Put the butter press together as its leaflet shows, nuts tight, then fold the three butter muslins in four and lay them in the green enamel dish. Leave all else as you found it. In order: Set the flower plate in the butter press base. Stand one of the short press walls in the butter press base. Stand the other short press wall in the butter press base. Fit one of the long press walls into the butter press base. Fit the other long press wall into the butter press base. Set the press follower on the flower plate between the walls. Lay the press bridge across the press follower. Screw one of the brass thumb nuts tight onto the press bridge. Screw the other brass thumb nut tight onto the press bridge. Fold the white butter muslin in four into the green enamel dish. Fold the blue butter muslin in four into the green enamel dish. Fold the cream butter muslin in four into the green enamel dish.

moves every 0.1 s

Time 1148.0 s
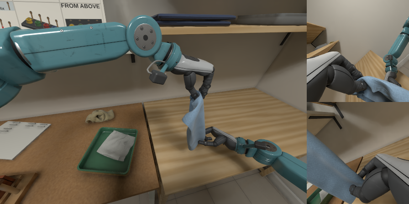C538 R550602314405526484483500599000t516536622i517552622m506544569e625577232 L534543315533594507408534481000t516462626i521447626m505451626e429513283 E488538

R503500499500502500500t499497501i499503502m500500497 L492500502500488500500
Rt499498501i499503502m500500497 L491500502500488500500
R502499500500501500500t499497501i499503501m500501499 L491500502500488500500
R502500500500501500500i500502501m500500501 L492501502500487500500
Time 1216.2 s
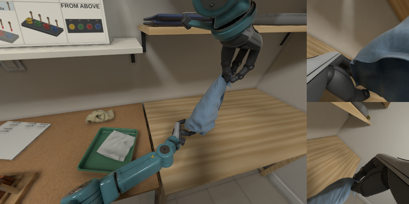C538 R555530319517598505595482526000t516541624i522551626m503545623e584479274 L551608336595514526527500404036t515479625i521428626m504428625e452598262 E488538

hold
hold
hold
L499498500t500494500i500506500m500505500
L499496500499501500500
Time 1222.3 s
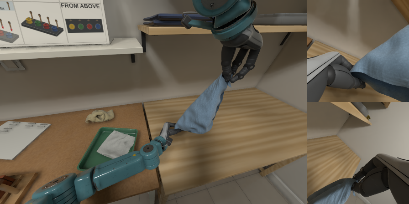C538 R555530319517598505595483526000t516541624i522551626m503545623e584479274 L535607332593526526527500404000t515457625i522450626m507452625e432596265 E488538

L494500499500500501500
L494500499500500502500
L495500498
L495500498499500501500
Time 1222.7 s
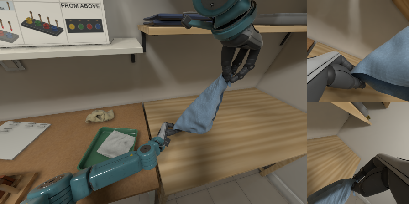C538 R555530319517598505595483526000t516541624i522551626m503545623e584479274 L533607332593528526527500404000t515457625i522450626m507452625e430596265 E488538

L495500499
L494500499500501501500
L494501499
L494501499500500501500
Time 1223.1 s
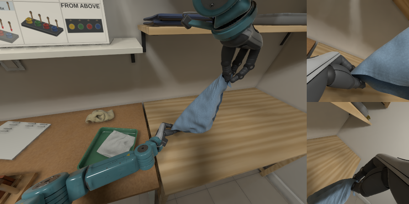C538 R555530319517598505595483526000t516541624i522551626m503545623e584479274 L530608331592529525526500403000t515457625i522450626m507452625e427595265 E488538

L495500498499500502500
L494500498
L494500499
L495500499500500501500
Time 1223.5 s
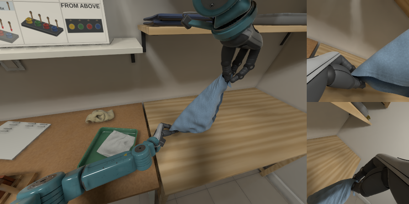C538 R555530319517598505595483526000t516541624i522551626m503545623e584479274 L528608331592531525526500403000t515457625i522450626m507452625e425594265 E488538

L495500499
L494500499500500501500
L494500499500500501500e493495502
L495500498500500502500
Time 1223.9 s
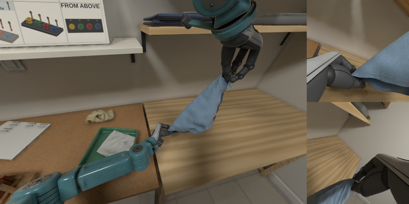C538 R555530319517598505595483526000t516541624i522551626m503545623e584479274 L525608330591532525526500403000t515457625i522450626m507452625e422593265 E488538

L495500498
L494501499499500501500
L494500499499500501500
L494500499
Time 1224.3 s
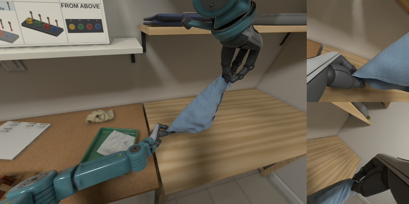C538 R555530319517598505595483526000t516541624i522551626m503545623e584479274 L523608329591534525526500404000t515457625i522450626m507452625e420592265 E488538

L495500499500500501500
L495500499
L494500498500500501500
L494501498500500502500
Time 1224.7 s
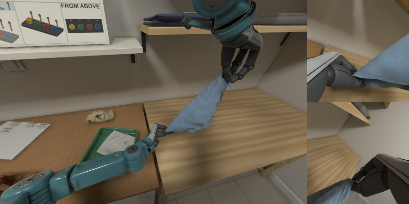C538 R555530319517598505595483526000t516541624i522551626m503545623e584479274 L520608329590535525526500404000t515457625i522450626m507452625e418592265 E488538

L495500499
L494500499499500501500
L494500499499500501500
L494501499
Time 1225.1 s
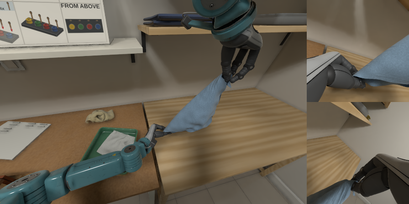C538 R555530319517598505595482526000t516541624i522551626m503545623e584479274 L518608328589538524526500404000t515457625i522450625m507452625e415591265 E488538

L495501499500500501500
L494500499
L494500499500500502500
L494500498
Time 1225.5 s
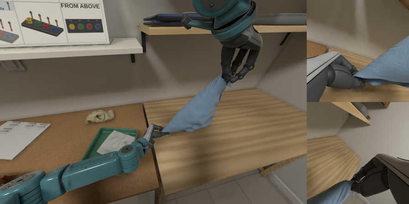C538 R555530319517598505595482526000t516541624i522551626m503545623e584479274 L515608328589539525527500404000t515457625i522450625m507452625e413590264 E488538

L495500498499500501500
L495500499499500501500e494495502
L495500500e494494502
L495500499500500501500
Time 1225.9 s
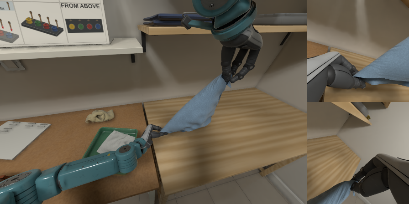C538 R555530319517598505595482526000t516541624i522551626m503545623e584479274 L513608327588541524526500404000t515457625i522450625m507452625e411588265 E488538

L496500498
L497501499500500501500
L497501500
L497500500
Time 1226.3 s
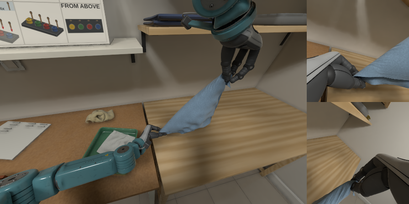C538 R555530319517598505595482526000t516541624i522551626m503545623e584479274 L512609327588542524526500404000t515457625i522450625m507452625e410588264 E488538

L497500500
hold
hold
hold
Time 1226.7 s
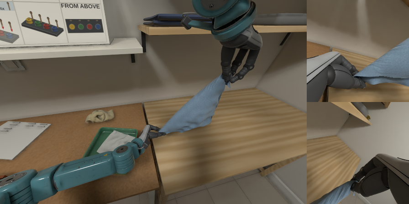C538 R555530319517598505595482526000t516541624i522551626m503545623e584479274 L511609327588542524526500404000t515457625i522450625m507452625e409588264 E488538

hold
hold
hold
hold
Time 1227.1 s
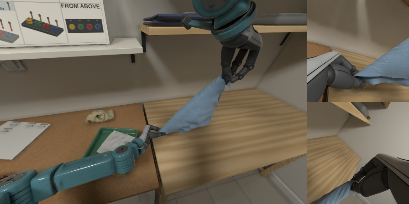C538 R555530319517598505595482526000t516541624i522551626m503545623e584479274 L511609327588542524526500404000t515457625i522450625m507452625e409588264 E488538

hold
hold
hold
Lt503473488i497517492m498506497
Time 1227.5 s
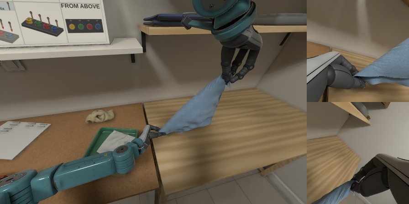C538 R555530319517598505595482526000t516541624i522551626m503545623e584479274 L511609327588542524526500404000t515457625i522450625m507452625e409588264 E488538

Lt502482494i499505498m498508493
Lt501509502i500482504m499513480
Lt498536502i496456501m500511461
Lt498554498i495454499m501502455
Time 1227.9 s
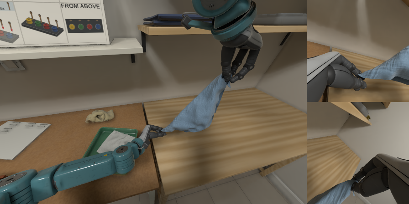C538 R555530319517598505595482526000t516541624i522551626m503545623e584479274 L511609327588542524526500404002t516465627i522432629m505463605e409588264 E488538

Li496464496m501495471
Lt501526495i496481495
Lt501512497m500497497
Li498497499
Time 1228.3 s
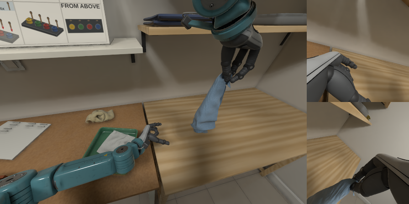C538 R555530319517598505595482526000t516541624i522551626m503545623e584479274 L511609327588542524526500404068t515510623i516395624m506458576e409588264 E488538

hold
Lt500498501i499503501
Lt500488502i500512502
R500500500500498500500 L500500499t500484501
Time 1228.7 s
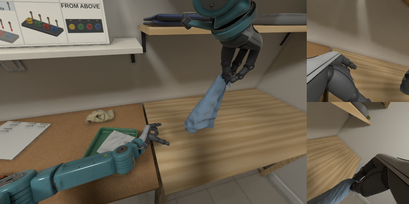C538 R555530319517598505595483526000t516541624i522551626m503545623e584479274 L511609327588542524526500404067t515510624i515399625m506457575e409588264 E488538

R500500501500497500500 L500499499t500488500i500511500
R501500501500496500500 Lt500492500i499511500
R501500502500495500500 L500499499i499511500
R501500502500495500500 Lt500498498i500512500
